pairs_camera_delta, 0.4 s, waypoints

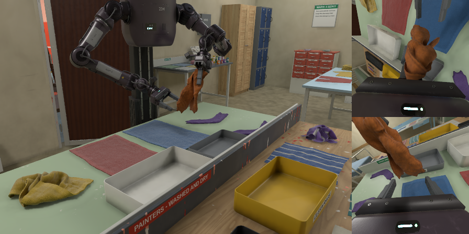R -6 -66 1394, 82 50 -28, -54 52 -66, 80. L 116 -166 1311, -16 97 -18, 40 24 89, 8. Base. Camera 562, 0 -95 -31

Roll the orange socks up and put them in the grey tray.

R: position x=+0 y=+1 z=-1 rotation rx=-11.8 ry=-8.6 rz=+5.2 | L: position x=+0 y=-12 z=-4 rotation rx=-1.4 ry=-0.1 rz=-0.2 grip=-3
